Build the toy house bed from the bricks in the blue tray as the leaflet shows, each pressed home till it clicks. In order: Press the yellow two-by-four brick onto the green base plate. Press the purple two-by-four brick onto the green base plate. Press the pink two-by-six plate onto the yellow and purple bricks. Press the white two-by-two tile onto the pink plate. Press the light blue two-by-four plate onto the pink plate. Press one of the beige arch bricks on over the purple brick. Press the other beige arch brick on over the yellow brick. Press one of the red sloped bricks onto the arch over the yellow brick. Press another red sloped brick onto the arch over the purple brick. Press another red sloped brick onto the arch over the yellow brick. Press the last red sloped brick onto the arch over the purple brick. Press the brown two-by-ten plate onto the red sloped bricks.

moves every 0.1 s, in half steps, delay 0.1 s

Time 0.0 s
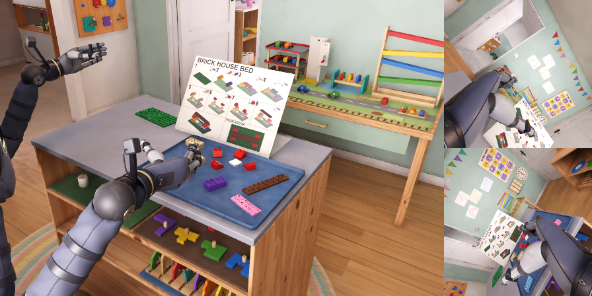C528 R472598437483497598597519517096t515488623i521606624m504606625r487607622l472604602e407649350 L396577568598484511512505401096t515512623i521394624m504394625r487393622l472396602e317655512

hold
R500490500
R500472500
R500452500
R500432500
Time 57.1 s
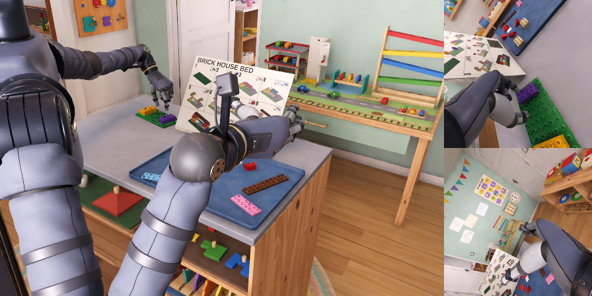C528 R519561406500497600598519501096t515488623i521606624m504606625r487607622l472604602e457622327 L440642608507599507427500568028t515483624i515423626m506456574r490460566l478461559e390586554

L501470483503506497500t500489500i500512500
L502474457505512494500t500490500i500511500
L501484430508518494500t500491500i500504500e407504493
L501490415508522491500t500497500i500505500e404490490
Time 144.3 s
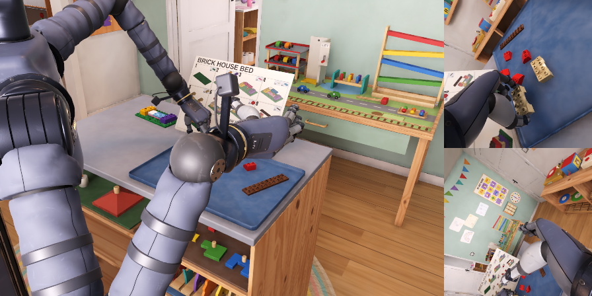C528 R519560406500497600598519501096t515488623i521606624m504606625r487607622l472604602e457622327 L482646546511598514422500563037t515489624i516417625m506456567r491460559l479460553e418532547

Lt503470494m500500497r500499498l500499498
hold
hold
L487498503500494500500m500499498r499499499l500499499
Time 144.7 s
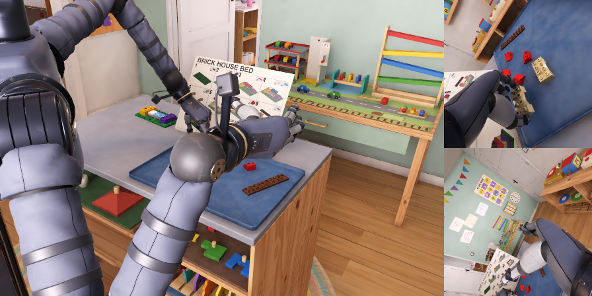C528 R519561406500497600598519501096t515488623i521606624m504606625r487607622l472604602e458622327 L482646546510598514422499563037t515489624i516417625m506456564r491459557l479459552e418532547

L469496506500484500500
L440492515501472498500
L411488525501458498500i502531494r500498499
L406486528498452499500
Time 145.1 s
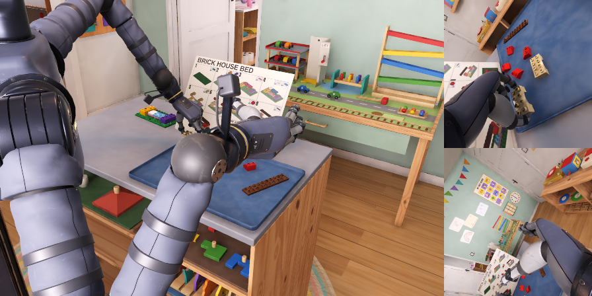C528 R519561406500497600598519501096t515488623i521606624m504606625r487607622l472604602e458622327 L472645548508598516413499549038t515489624i516417625m506455563r490459556l478458551e408531551

L413486529498454499500
L422488531500456500500
L429492535500456503500e391524493
L437492541500454503500e422514487
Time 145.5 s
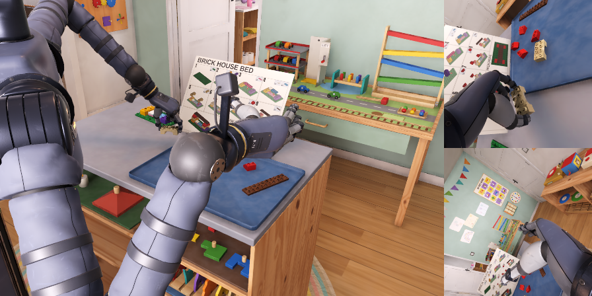C528 R519560406499497600598519501096t515488623i521606624m504606625r487607622l472604602e457622327 L453642555504598517401501516038t516489624i515417625m506455562r490457556l478458551e375537555

L439492548502452501500e433506483
L448494566502446501500
L460494592502436501500
L483498616502430501500
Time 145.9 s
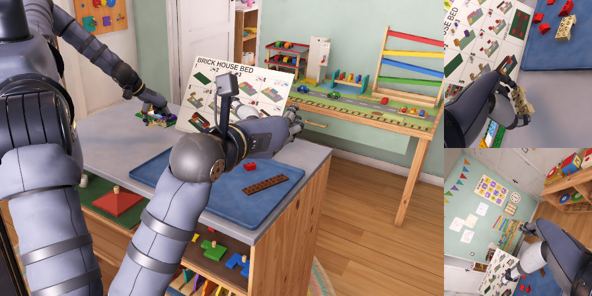C528 R519560406500497600598519501096t515488623i521606624m504606625r487607622l472604602e457622327 L441641567496598517403500477038t516489624i515417625m506455562r490457556l478458551e360540552

L516502628502434501500
L530504629502440501500
L528506622502446501500e502692494
L521516590502458501500
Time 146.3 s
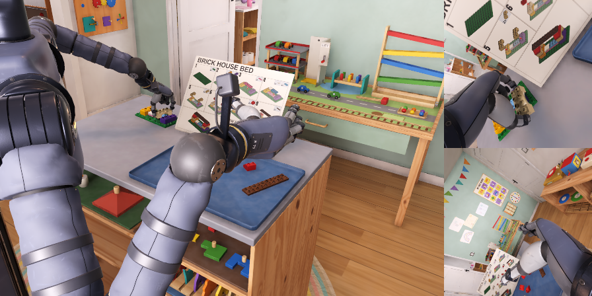C528 R519561406500497600598519501096t515488623i521606624m504606625r487607622l472604602e457622327 L444641594488598513424500434038t516489624i515417625m506455562r490457556l478458551e358559553

L517528551502476501500
L508528525504488501500
hold
hold
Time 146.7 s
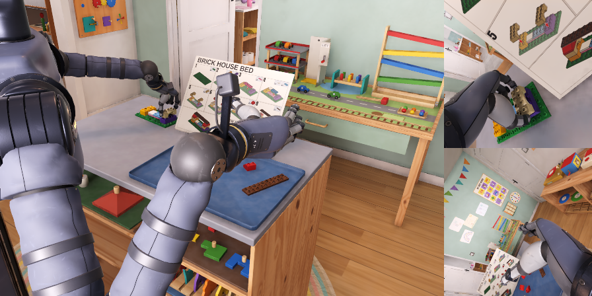C528 R519561406500497600598519501096t515488623i521606624m504606625r487607622l472604602e458622327 L447646604486598511436500423038t516489624i515417625m506455562r490457556l478458551e364584551

hold
hold
L500500500498504499500
L499502502497506497500
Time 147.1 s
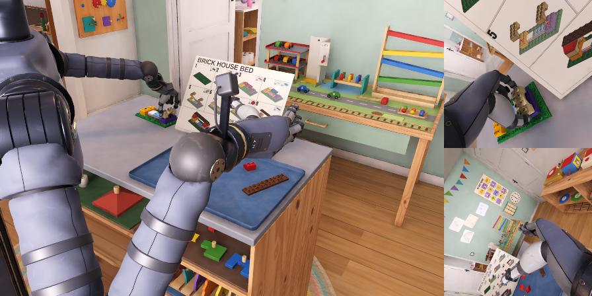C528 R519560406500497600598519501096t515488623i521606624m504606625r487607622l472604602e457622327 L447646604486598512436500423038t516489624i515417625m506455562r490457556l478458551e364584551

L499504502
L499506502
L500506500
L500506500
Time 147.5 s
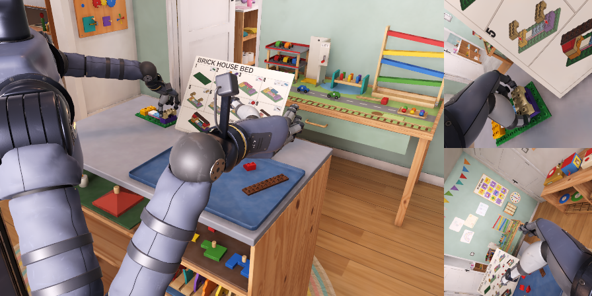C528 R519560406500497600598519501096t515488623i521606624m504606625r487607622l472604602e457622327 L447647604487599511434500425038t516489624i515417625m506455562r490457556l478458551e363584551

L500506500
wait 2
L500500500
L500498500
L500496500501502498500
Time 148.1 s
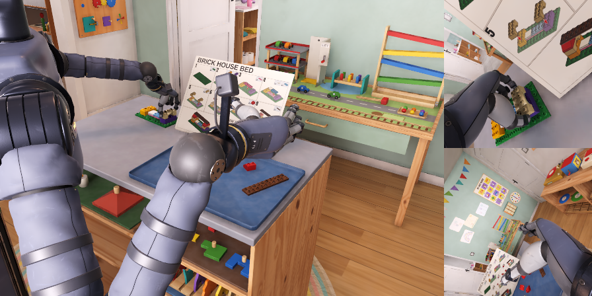C528 R519560406500497600598519501096t515488623i521606624m504606625r487607622l472604602e457622327 L447647604487599511434500425038t516489624i515417625m506455562r490457556l478458551e363584551

hold
L499498502
L500502500
L500504500
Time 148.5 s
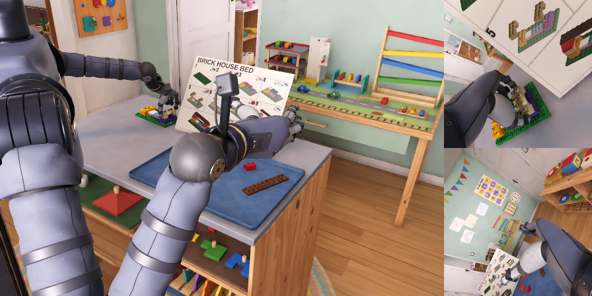C528 R519560406500497600598519501096t515488623i521606624m504606625r487607622l472604602e458622327 L447647604488599511434501425038t516489624i515417625m506455562r490457556l478458551e363583551

L500506500
hold
hold
hold
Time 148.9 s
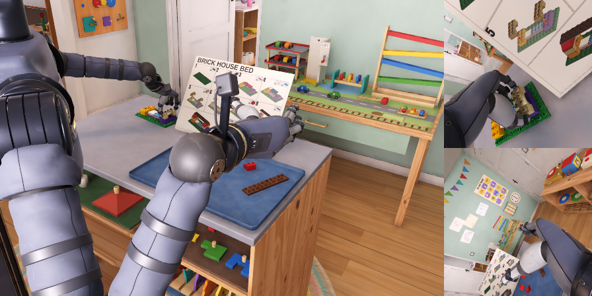C528 R519560406500497600598519501096t515488623i521606624m504606625r487607622l472604602e457622327 L447648604488599512434501425038t516489624i515417625m506455562r490457556l478458551e363584551

L500512500
L500520500
L500526500
L500528500
hold
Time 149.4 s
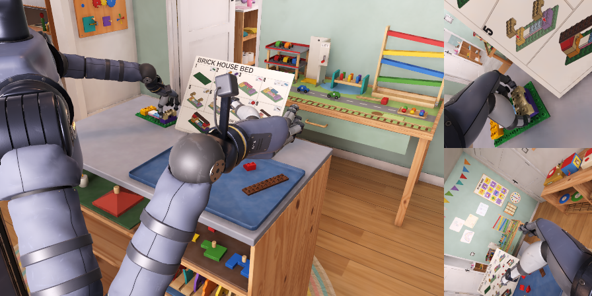C528 R519560406500497600598519501096t515488623i521606624m504606625r487607622l472604602e457622327 L447649604488599512434501425038t515490624i515418625m506455562r490457556l478458551e363585550

hold
L497520500
L497514500
L497510500
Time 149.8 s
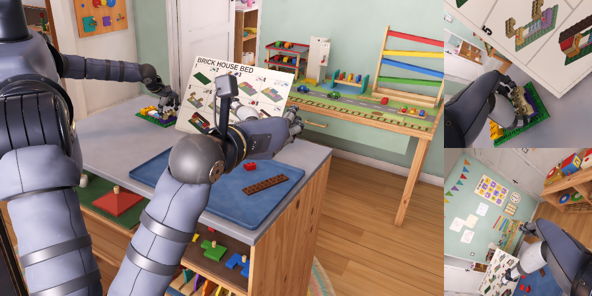C528 R519561406500497600598519501096t515488623i521606624m504606625r487607622l472604602e457623327 L447649604488599512434501425038t515490624i515418625m506455562r490457556l478458551e363585550

L498506499
L500504500
hold
hold
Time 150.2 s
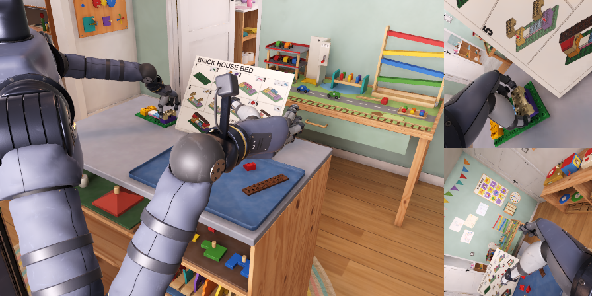C528 R519560406500497600598519501096t515488623i521606624m504606625r487607622l472604602e458622327 L447648604488599512434501425038t515490624i515418625m506455562r490457556l478458551e363584551

L498504499t500484499i501515499
L498502499t500501500i500501500
L500500500t500502500i500499500
L500496500t500503500i500498500
L500480497t500503500i500497500
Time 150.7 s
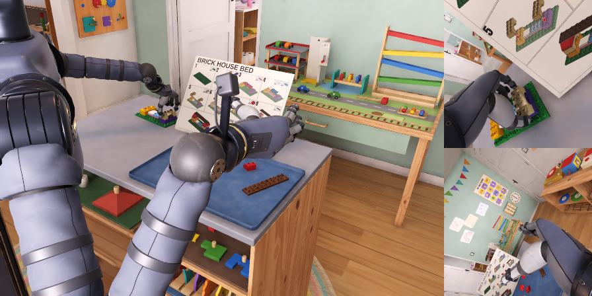C528 R519560406500497600598519501096t515488623i521606624m504606625r487607622l472604602e458622327 L447648604488599511434501425042t515492624i515416625m506455562r490457556l478458551e363584551

L498458493502504501500t500507500i500493500m500501503r500501502l500501501
L489438473505512504500t500508500i500491500m500501507r500503503l501503503
L480430446508522506500i500494500m500501509r500502506l501502505
Re498500499 L476450420511534509500t500502500r500501504e484330507
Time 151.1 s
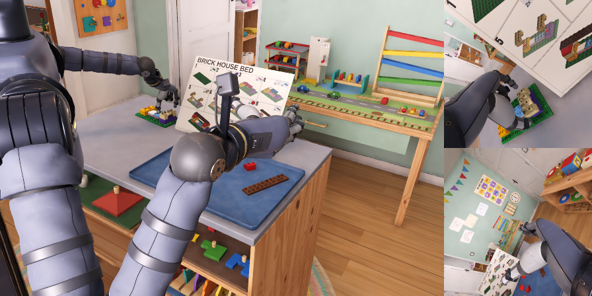C528 R519560406500497600598519501096t515488623i521606624m504606625r487607622l472604602e458622327 L446640602487598514431501428051t515498624i515409626m506456566r490458557l478460552e360576552

L473478402513540513500m500500505l500500502e503338497
L466494391514544512500r500500502l500499503
L465502380515548510500
L478504377518554510500r500500502l500500503
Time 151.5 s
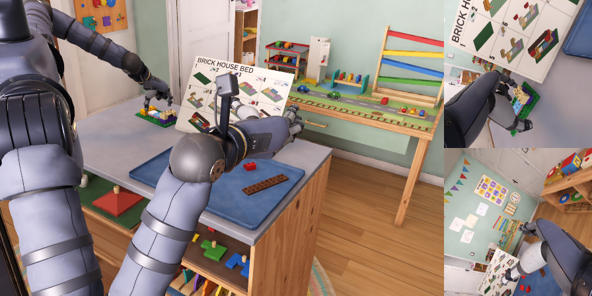C528 R519561406500497600598519501096t515488623i521606624m504606625r487607622l472604602e458623327 L440633582485595528413501451054t515500624i515406626m506457573r490459562l478461556e358543552

L499508377522560508500r500500502
L525514383526562506500r500500502
L547518391527562502500r500500502
L565522401525562498500
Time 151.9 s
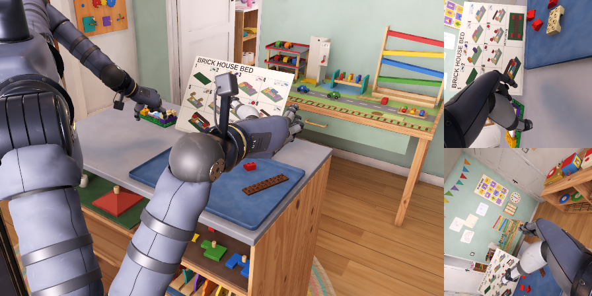C528 R519560406500497600598519501096t515488623i521606624m504606625r487607622l472604602e458622327 L440634556497587549400501493054t515500624i515406626m506457574r490460564l478461559e357542551

L577522411524562496500
L585522420524558494500r500500501
L592524428522556490500
L592524436517552489500
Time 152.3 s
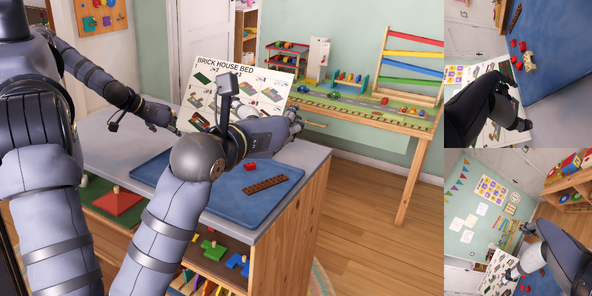C528 R519560406500497600598519501096t515488623i521606624m504606625r487607622l472604602e458622326 L457639536524576560407500538054t515500624i515406626m506457574r490460566l478461559e357571552

L586522447515546489500
L567516460512536489500
L546512473506524492500
L526508488503514497500
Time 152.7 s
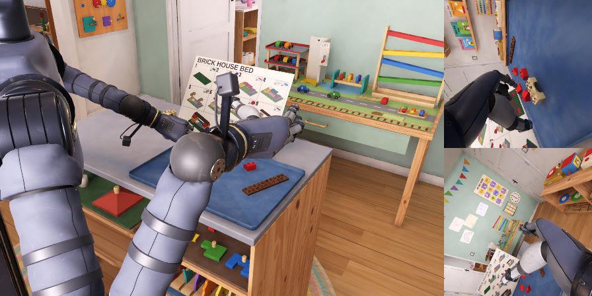C528 R519561406500497600598519501096t515488623i521606624m504606625r487607622l472604602e458622326 L476643524550566556425500567054t515500624i515406626m506457574r490460566l478461559e365591548

L510502498501506498500
hold
hold
L499522502
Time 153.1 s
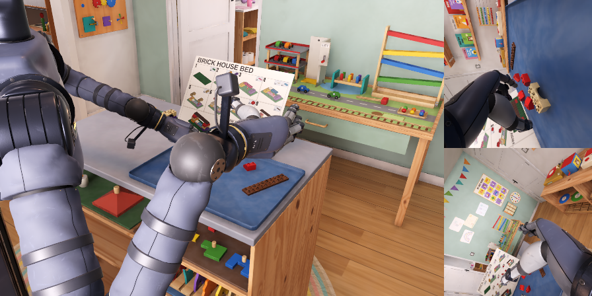C528 R519560406500497600598519501096t515488623i521606624m504606625r487607622l472604602e458622327 L479643523555564554430500571054t515500624i515406626m506457574r490460566l478461559e367593548

L499544502
L499550502
L499544502500498500500
L498526499
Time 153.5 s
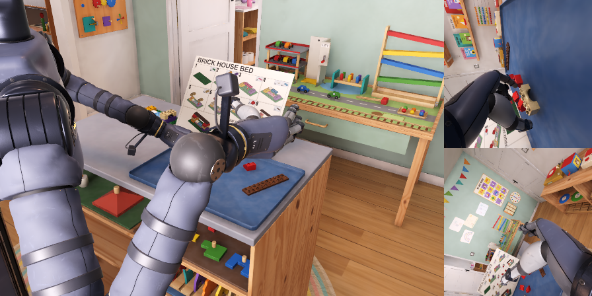C528 R519561406500497600598519501096t515488623i521606624m504606625r487607622l472604602e458622327 L479651523555564554430500571054t515500624i515406626m506457574r490460566l478461559e367597546

hold
hold
Lt500495500i500503500
Lt500487500i500511500
Lt500487500i500511500
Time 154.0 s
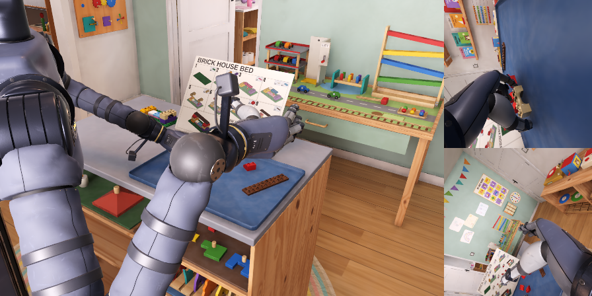C528 R519560406500497600598519501096t515488623i521606624m504606625r487607622l472604602e458622327 L479654523554564554429500571053t515499624i515407626m506457574r490460566l478461559e366600545

Lt500488500i500511500
Lt499500500i501500500
Lt500490500i501511500m500500499r500500498l501500499
Lt501479498i502522498m500500497r500500497l501500497
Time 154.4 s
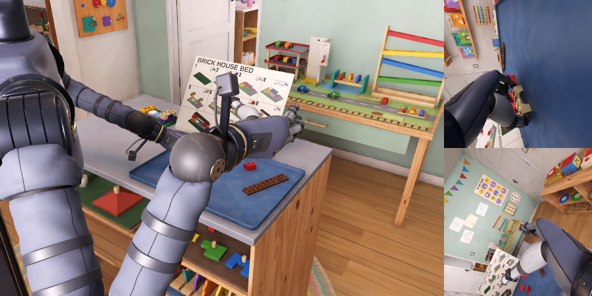C528 R519560406500497600598519501096t515488623i521606624m504606625r487607622l472604602e458622327 L479654523554564554429500571039t515490624i515415626m506457574r490460566l478461559e366600545

Lt502471495i502529495
L500498500m500500497r500500497
L500486500t503470494i503529494m500500497r500500497l501500498
L500472500m500500497l501499498
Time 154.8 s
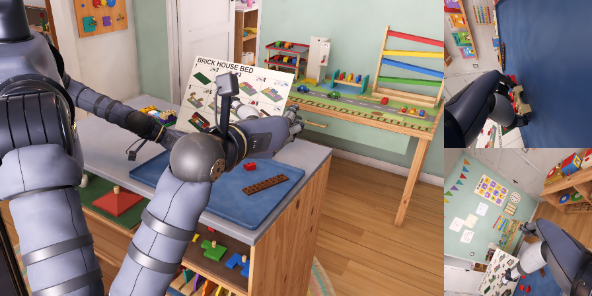C528 R519560406500497600598519501096t515488623i521606624m504606625r487607622l472604602e458622327 L479654523554564554429500571037t515489624i515417626m506457570r490460562l479461556e366599545

L500466500m500500497r500500497l500499498
L500468500
L500480500t501471494m500500497r500499497l500500498
hold
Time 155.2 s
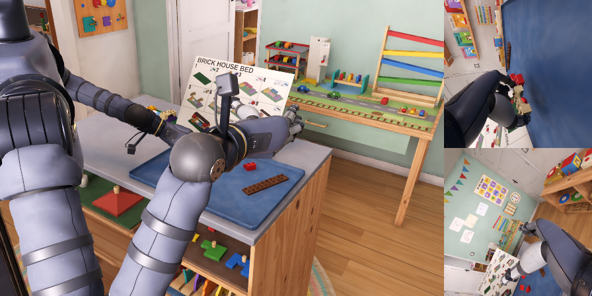C528 R519560406500497600598519501096t515488623i521606624m504606625r487607622l472604602e458622327 L479648523554564554429500571037t516489624i516417626m506456567r490460560l479460554e367596547

Lm500500497r500499498l500499498
hold
L499498502t503470495m500499498r499499498
L493496515500494500500
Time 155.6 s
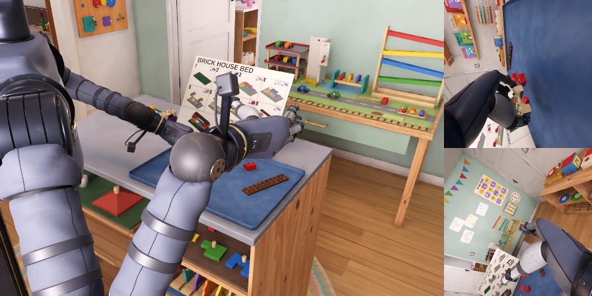C528 R519560406500497600598519501096t515488623i521606624m504606625r487607622l472604602e458622327 L479647523554564554429500571037t515489624i516417626m506456564r490459557l478459552e367595547

L483492533500484500500
L468488560500470500500
L453484584500460500500
L445482600500452500500e467450509
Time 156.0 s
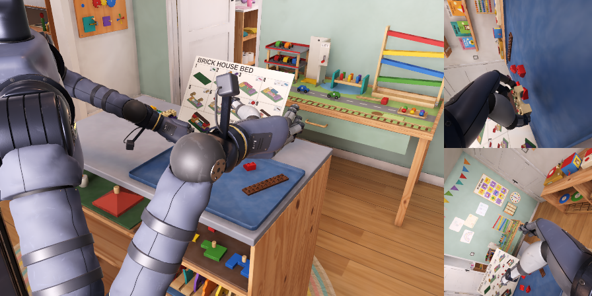C528 R519561406500497600598519501096t515488623i521606624m504606625r487607622l472604602e458622327 L475645530547564560421500561038t516489624i516417625m506455563r490458556l478459551e363593547

L444480607500448500500e475446511
L443482612501446498500e481448510
L442484613501446498500
L443484614502444501500
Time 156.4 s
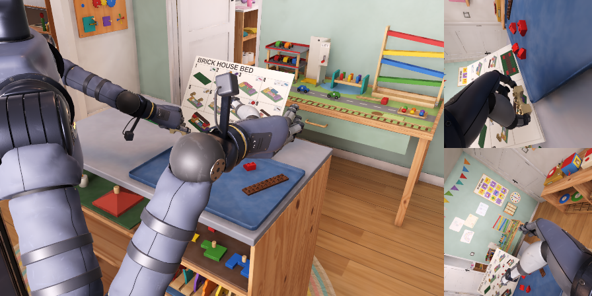C528 R519560406500497600598519501096t515488623i521606624m504606625r487607622l472604602e457622327 L462641554522565573404501528038t516489625i516417625m506455563r490458556l478459551e357581549

L442486616502444501500
L441488617500444500500
L441492617500446500500
L441496617502446501500
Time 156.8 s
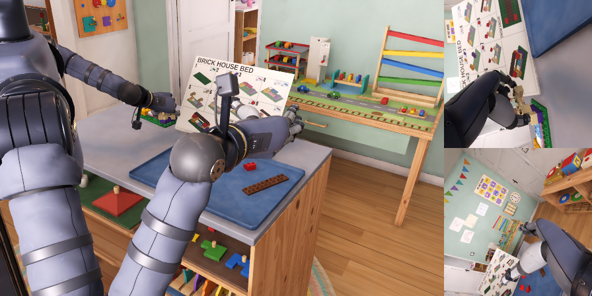C528 R519560406500497600598519501096t515488623i521606624m504606625r487607622l472604602e457622327 L448638579491565576401501487038t516489625i516417625m506455563r490458556l478459551e356572551

L441498617502444501500
L441502617502444501500
L442506616502446501500
L446518608500452500500
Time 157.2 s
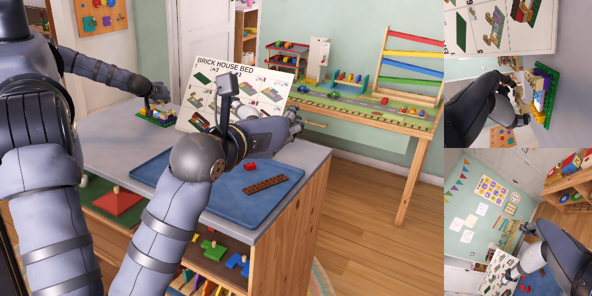C528 R519560406500497600598519501096t515488623i521606624m504606625r487607622l472604602e457622327 L434637605461564566415501448038t516489625i516417625m506455563r490458556l478459551e357576551

L454530592500458500500
L471540557502474501500
L489544522502490501500
L499528504
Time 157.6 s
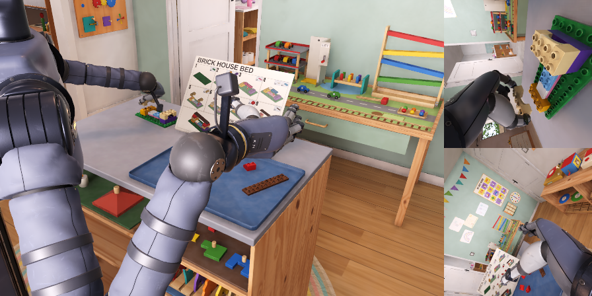C528 R519560406500497600598519501096t515488623i521606624m504606625r487607622l472604602e457622327 L423643624443564551434501425038t516489625i516417625m506455563r490458556l478459551e364589549

hold
hold
hold
L501502498
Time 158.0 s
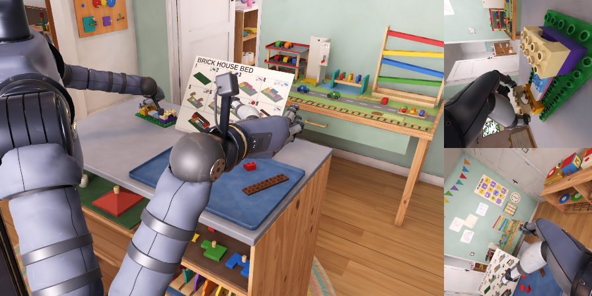C528 R519560406500497600598519501096t515488623i521606624m504606625r487607622l472604602e457622327 L423647624442564551435501424038t516489625i516417625m506455563r490458556l478459551e365592548

L501502498500498503500
L501504498
L501506498
L500506500
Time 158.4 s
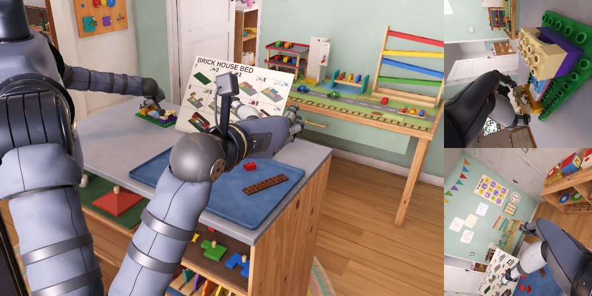C528 R519561406500497600598519501096t515488623i521606624m504606625r487607622l472604602e457622327 L423647624441563550435500424038t516489625i516417625m506455563r490458556l478459551e366593548

L500506500
hold
L500504500
Lt504470494i502528495r500499499l500499499
hold
